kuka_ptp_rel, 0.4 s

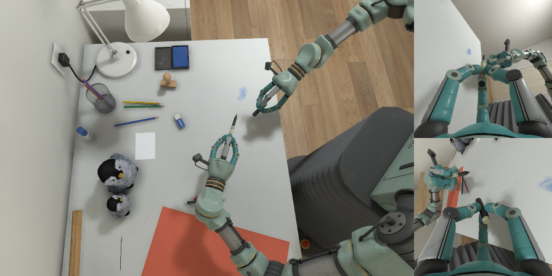R joints 90 30 -124 100 14 12 -123, 495 37 99, 11 87 -48, -6 -48 -87, 10, tips 0 -13 147, 10 6 146, -12 7 147. L joints 12 43 -9 96 -80 67 -92, 501 218 124, 41 -90 -14, 6 -12 99, 7, tips 0 10 146, 10 -5 147, -11 -7 146. Torso joints 307. Camera 391 480 962, 19 -24 -95, -75 -66 2

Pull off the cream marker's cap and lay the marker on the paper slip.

R: PTP_REL {A1 -10.20, A2 -2.09, A3 10.01, A4 1.78, A5 4.88, A6 -23.52, A7 7.64}
R: GRIP(0.0)
L: PTP_REL {A1 0.75, A2 1.06, A3 0.71, A4 1.42, A5 -12.04, A6 -11.93, A7 19.40}
L: GRIP(0.0)
L: SET_thumb({thumb_x 0.0, thumb_y 2.3, thumb_z 1.1})
L: SET_index({index_x 1.5, index_y -0.4, index_z 0.5})
L: SET_middle({middle_x -1.7, middle_y -0.4, middle_z 1.0})
